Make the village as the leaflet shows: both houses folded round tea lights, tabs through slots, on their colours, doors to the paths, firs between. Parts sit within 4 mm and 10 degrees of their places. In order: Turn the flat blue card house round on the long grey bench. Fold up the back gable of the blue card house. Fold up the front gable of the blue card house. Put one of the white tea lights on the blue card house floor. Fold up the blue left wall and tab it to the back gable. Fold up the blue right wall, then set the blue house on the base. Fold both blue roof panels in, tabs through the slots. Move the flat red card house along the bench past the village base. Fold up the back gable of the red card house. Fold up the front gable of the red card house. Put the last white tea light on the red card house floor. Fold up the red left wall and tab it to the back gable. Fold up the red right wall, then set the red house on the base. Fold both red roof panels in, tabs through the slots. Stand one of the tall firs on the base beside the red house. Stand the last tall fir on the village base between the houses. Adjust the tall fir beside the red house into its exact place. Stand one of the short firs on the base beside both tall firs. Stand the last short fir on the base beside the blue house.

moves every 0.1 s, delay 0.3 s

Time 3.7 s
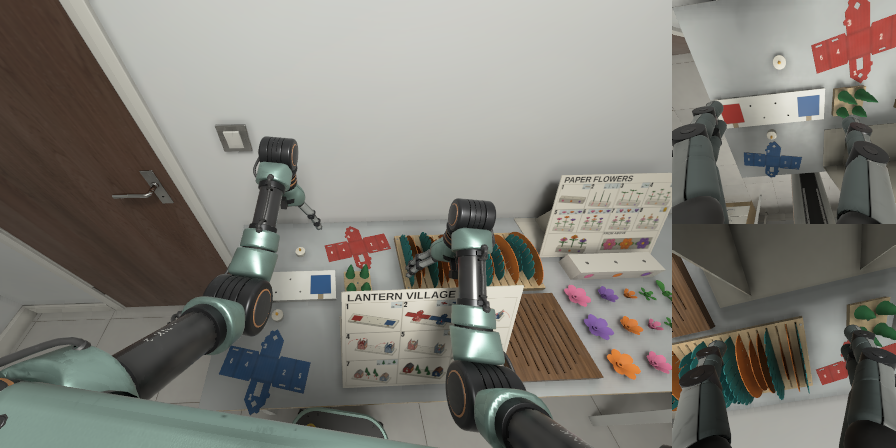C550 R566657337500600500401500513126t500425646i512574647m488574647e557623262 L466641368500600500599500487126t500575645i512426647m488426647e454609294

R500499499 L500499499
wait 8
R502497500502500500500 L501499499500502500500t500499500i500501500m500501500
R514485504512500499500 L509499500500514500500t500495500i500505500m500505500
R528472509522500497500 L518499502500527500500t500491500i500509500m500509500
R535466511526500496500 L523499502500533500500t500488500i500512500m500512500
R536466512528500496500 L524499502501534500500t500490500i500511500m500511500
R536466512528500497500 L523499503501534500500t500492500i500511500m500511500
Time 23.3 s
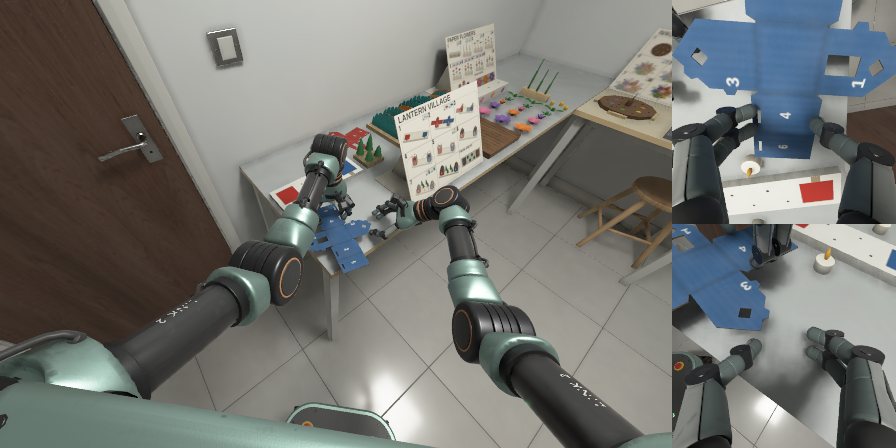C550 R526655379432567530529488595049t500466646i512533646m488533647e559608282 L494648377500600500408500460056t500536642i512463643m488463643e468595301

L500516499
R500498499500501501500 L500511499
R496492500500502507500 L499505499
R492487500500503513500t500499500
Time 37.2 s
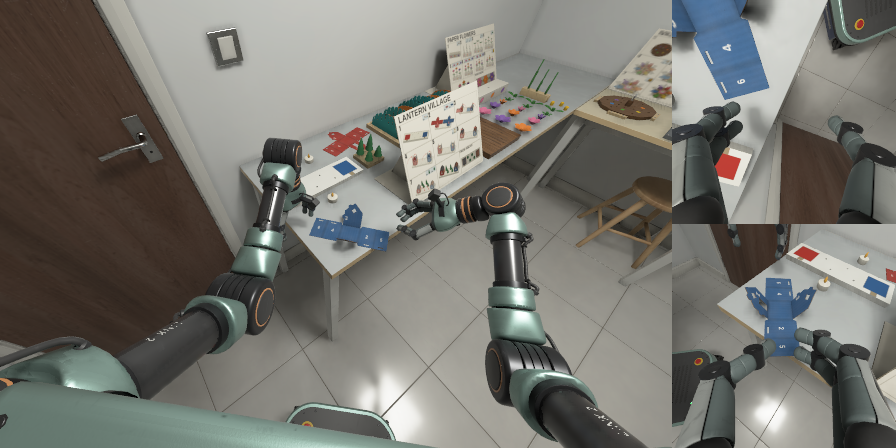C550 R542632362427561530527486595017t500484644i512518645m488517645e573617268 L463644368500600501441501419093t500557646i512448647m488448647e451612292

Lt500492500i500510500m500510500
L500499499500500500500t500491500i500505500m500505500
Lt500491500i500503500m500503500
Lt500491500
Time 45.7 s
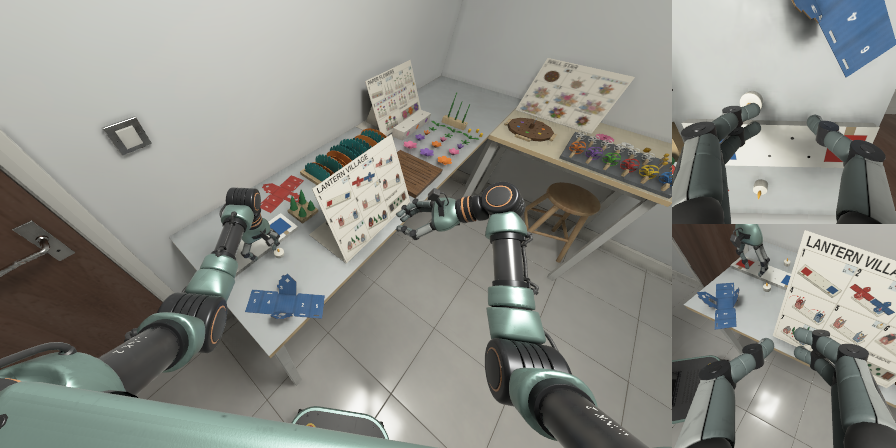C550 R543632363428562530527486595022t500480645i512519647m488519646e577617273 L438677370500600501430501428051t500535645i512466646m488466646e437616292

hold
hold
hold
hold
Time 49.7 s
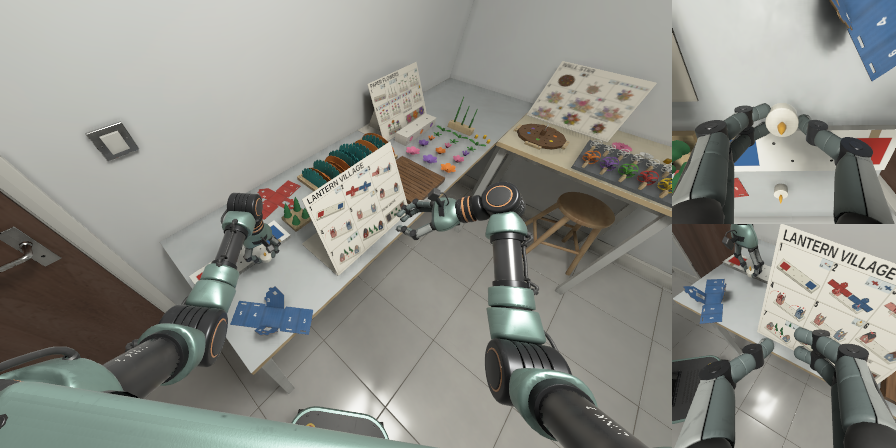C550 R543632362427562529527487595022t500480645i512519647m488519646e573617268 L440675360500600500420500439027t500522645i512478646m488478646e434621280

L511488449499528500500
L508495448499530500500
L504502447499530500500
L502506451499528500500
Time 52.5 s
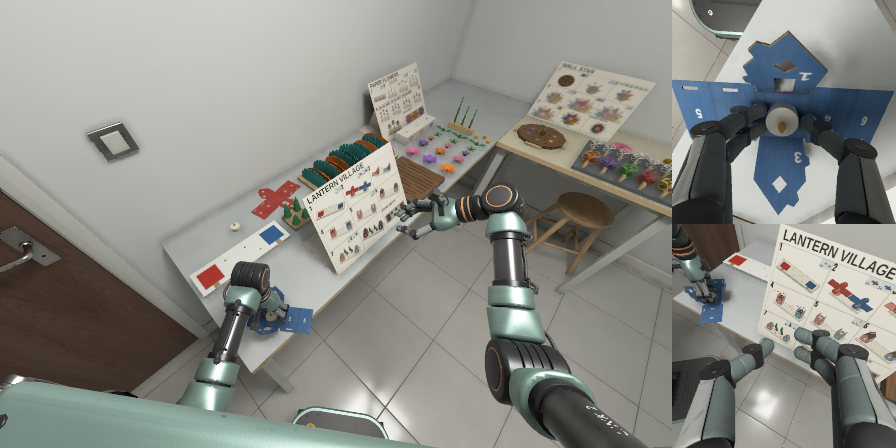C550 R543632362427562530527486595022t500480645i512519647m488519646e573617269 L448693321500600500401500512044t500531646i512470647m488470647e438631242

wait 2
R496516489493501502500 L499490499
R492532479486502504500 L499479499
R491541473482502506500 L500468499
R491540473482502506500 L500462499
R491540474482503505500 L500459499
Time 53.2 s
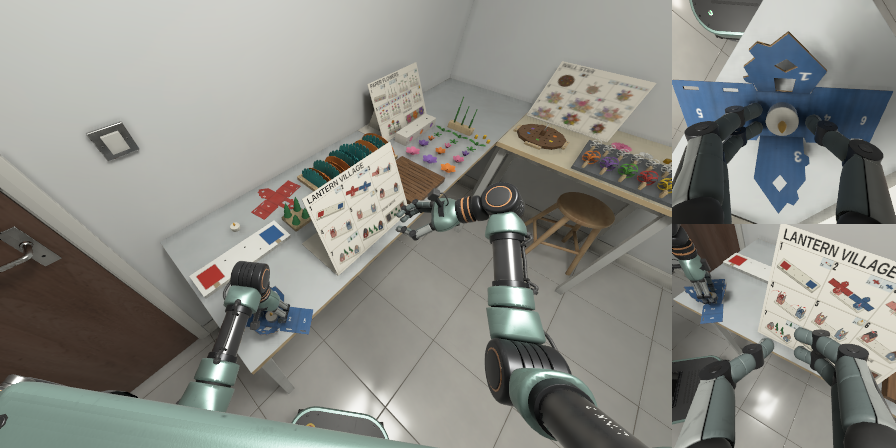C550 R542637359426562526528493596022t500480645i512519647m488519646e572619266 L448690321500600500401500512048t500533646i512468647m488468647e438631242

R491540474482503505500 L500460499t500501500i500499500m500499500
R491541474482502505500 L500472500
R492540474483502505500 L500488500
R492540474483503505500 L500497499
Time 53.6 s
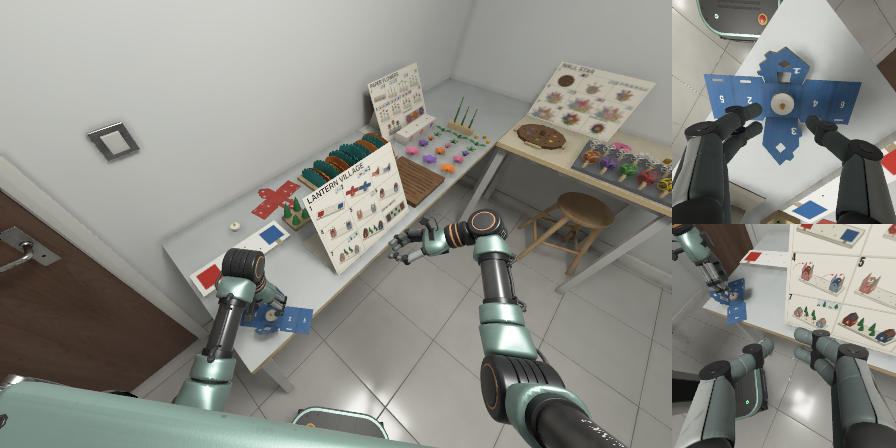C550 R538654349422561513531521593022t500480645i512519647m488519646e570622262 L448675321500600500401500512048t500533646i512468647m488468647e438631244

R492537475484503505500
R494523484490501503500
R497508493496500501500
hold
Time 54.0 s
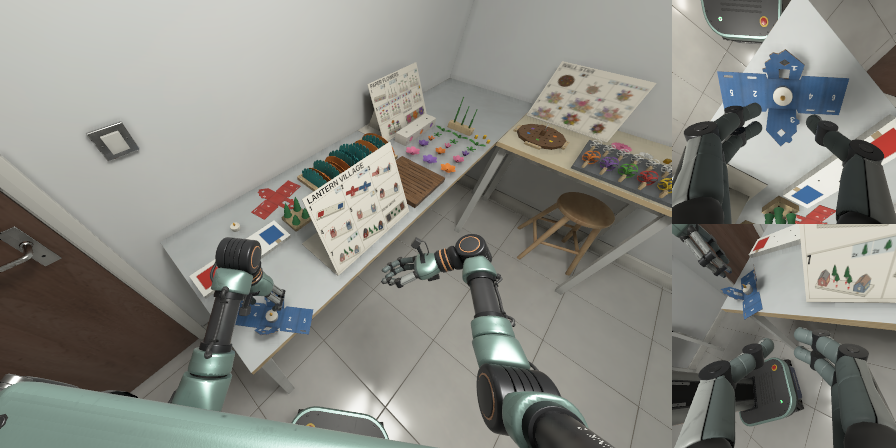C550 R534672337417556500532546583022t500480645i512519647m488519646e569623260 L448669321500600500401500512049t500534645i512467647m488467647e438631245

R500499500
hold
hold
hold
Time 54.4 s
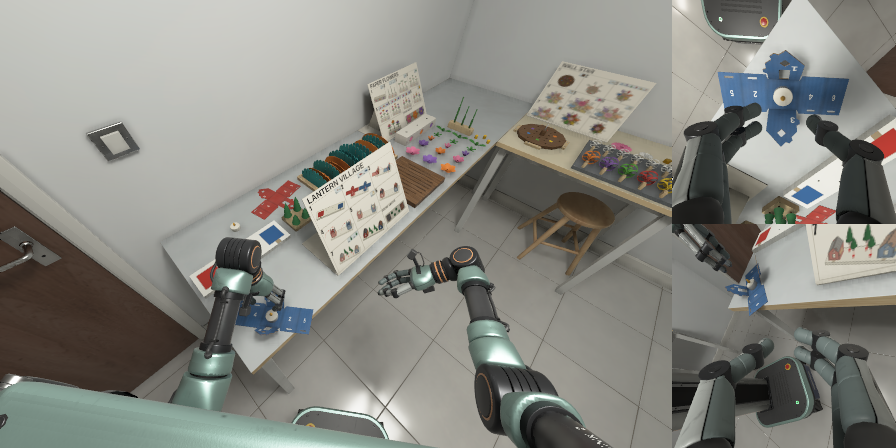C550 R533676335416555497531552580022t500480645i512519647m488519646e568623260 L448669321500600500401500512049t500534645i512467647m488467647e438631245

hold
R501498499
R501499500
hold
R500499499
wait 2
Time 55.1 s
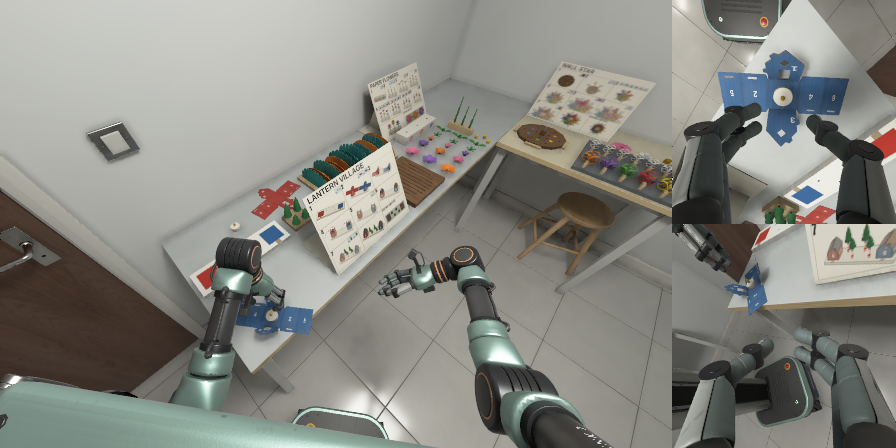C550 R533676335416555497531552580022t500480645i512519647m488519646e569623261 L448669321500600500401500512049t500534645i512467647m488467647e438631245

B500504504
B501515515
B500530531
B500545545
B499554554
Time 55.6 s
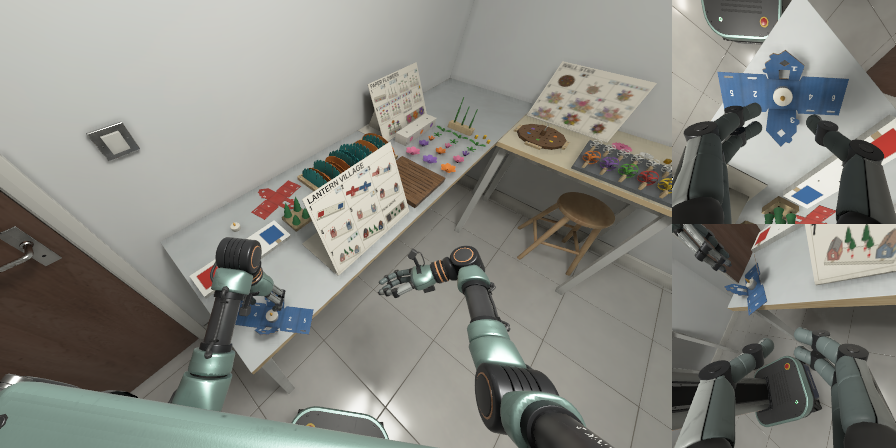C550 R533676335416555497531552580022t500480645i512519647m488519646e566623262 L448669322500600500401500512049t500534645i512467647m488467647e435631245

B499558557
B499555555
B499545545
L506497497 B499532534
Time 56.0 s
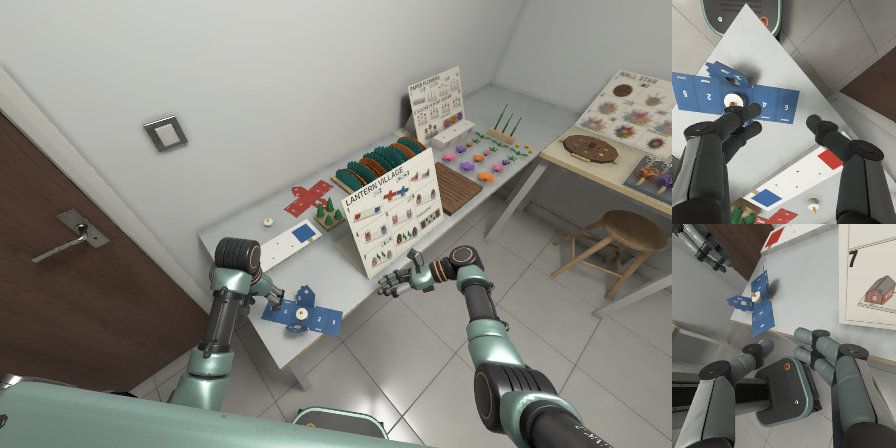C550 R532676335416555497531552580022t500480645i512519647m488519646e563623262 L447670321500600500401500512049t500534645i512467647m488467647e433631244

B500514516
hold
hold
L502499500500501501500
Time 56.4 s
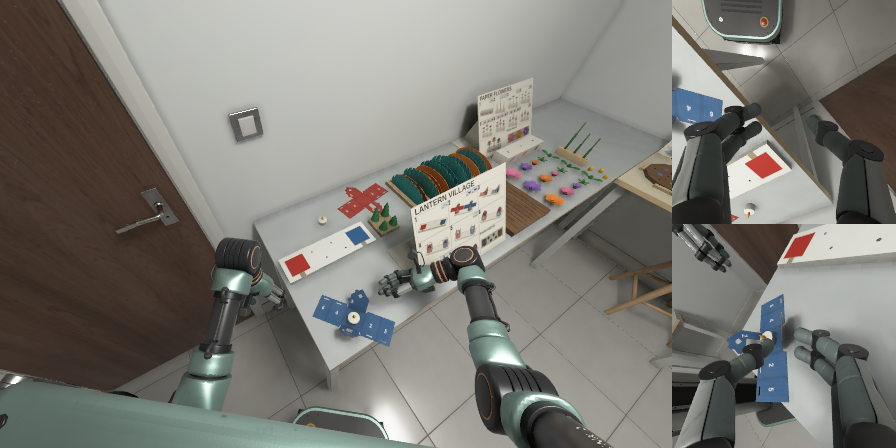C550 R535676335417555497532551580022t500480645i512519647m488519646e571623260 L450670321501600500401501512049t500534645i512467647m488467647e441631244

hold
hold
hold
hold
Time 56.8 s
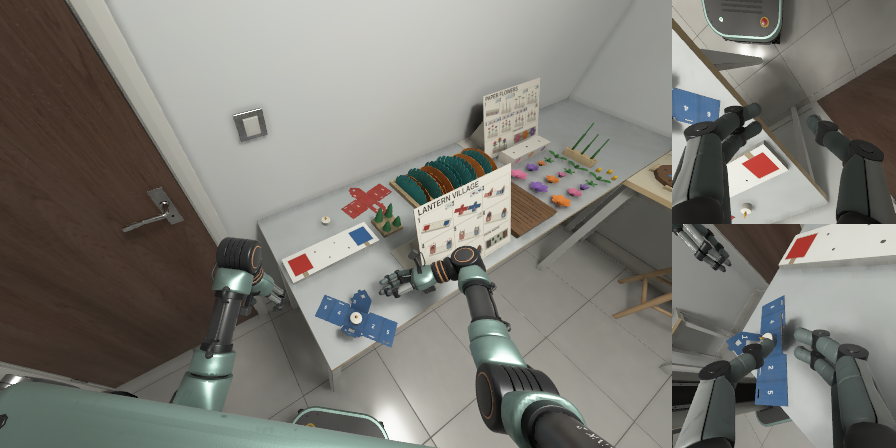C550 R533676335416555497531552580022t500480645i512519647m488519646e567623261 L447669321500600500401500513049t500534645i512467647m488467647e436631245

hold
R503502497499501500500 L513503507494490496500
R503503495498501501500 L523508514488481491500
R502503496 L528510518485476489500
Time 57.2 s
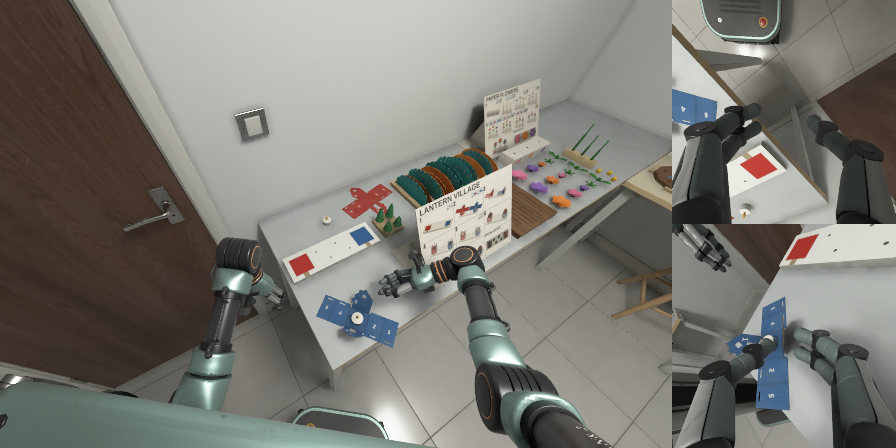C550 R533676335416555497531552580022t500480645i512519647m488519646e569623261 L448670321500600500401500513049t500534645i512467647m488467647e438631245

R501501499499500500500 L528510518485476489500
L529509517485476489500
L528509516486476489500
L528509516486476489500
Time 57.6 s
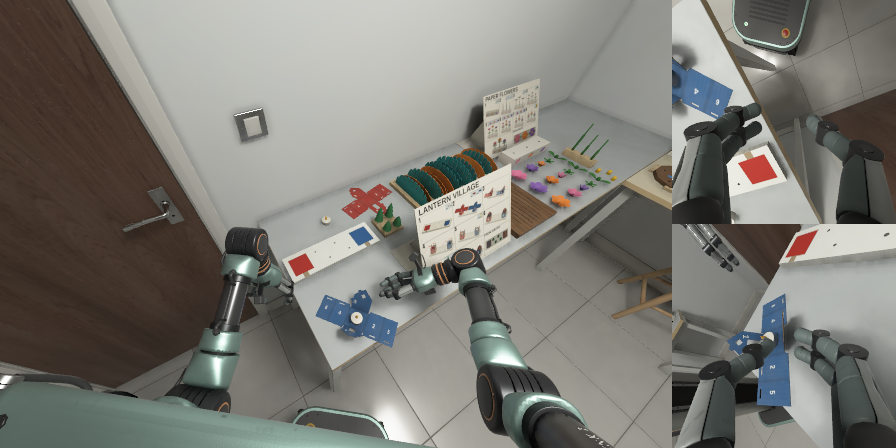C550 R534677334416554497532553578022t500480645i512519647m488519646e569623260 L458673327514598485402511485049t500534645i512467647m488467647e440629260

L527510516486476489500
L528510516486476489500
L527510516486476489500
L528510516486475489500
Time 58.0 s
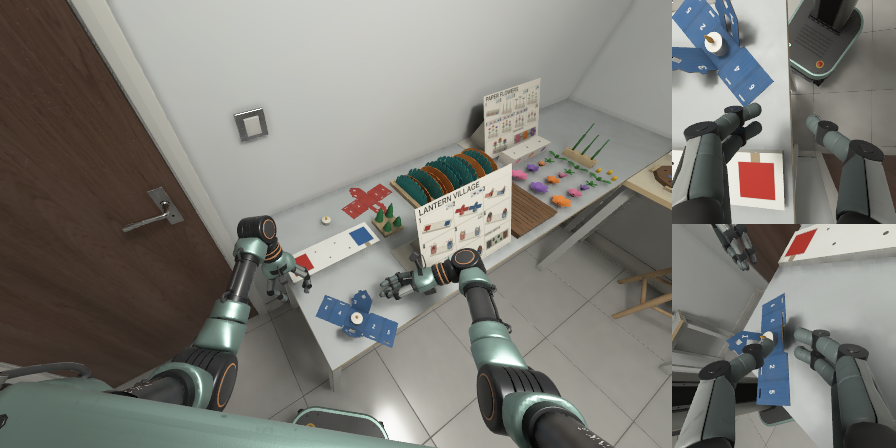C550 R534677334416554497532553578022t500480645i512519647m488519646e569623260 L470677334536589473416519450050t500534645i512467647m488467647e440625272

L526510514487477490500
L516506508492486493500
hold
hold
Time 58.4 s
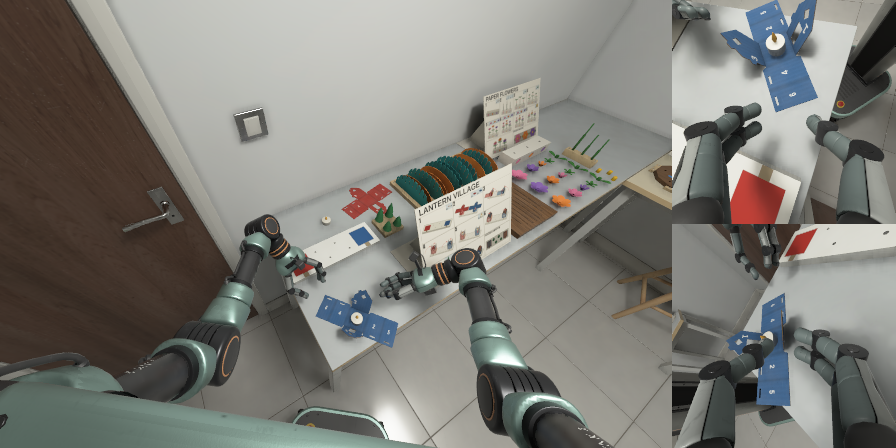C550 R534677334416554497532554578022t500480645i512519647m488519646e569623260 L483682341559576472442515420050t500534645i512467647m488467647e441621280

hold
hold
hold
hold
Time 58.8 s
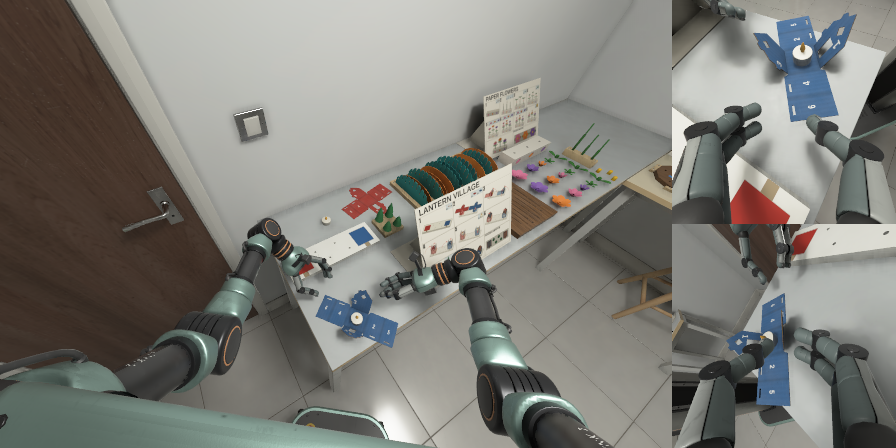C550 R534677334416554497532554578022t500480645i512519647m488519646e569623260 L485683343564572473449514415050t500534645i512467647m488467647e440621281

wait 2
R487505498501500500500 L500506498
R475511498 L500512498501499500500
R470515498501500500500 L500515498
R473515498t500502500i500497500m500498500 L500515498
R479512498t500504499i500497499m500497499 L501514498
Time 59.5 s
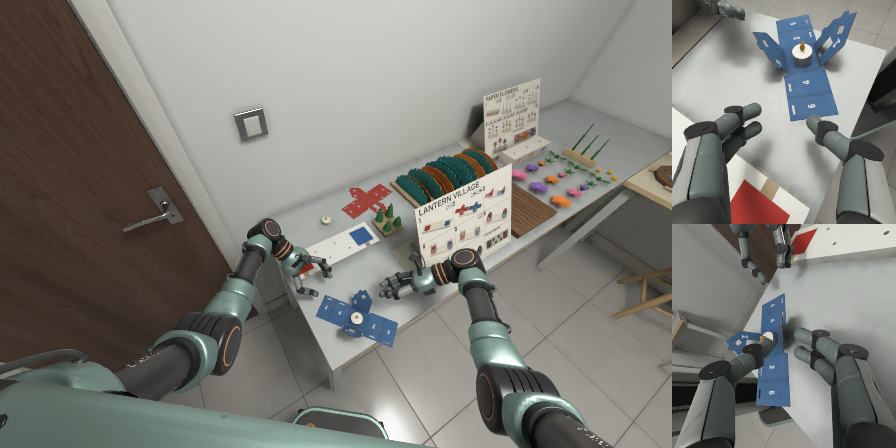C550 R531679334416554497532553579022t500480645i512519647m488519646e566623260 L485685342564572473449514415050t500534645i512467647m488467647e440620281

R487507498t500502500i500498500m500498500 L502513498
R494503499t500505498i500496499m500496499 L501508498
Rt500499500i500501500m500501500 L501502499
Rt500499501i500500501m500500501 L500500499
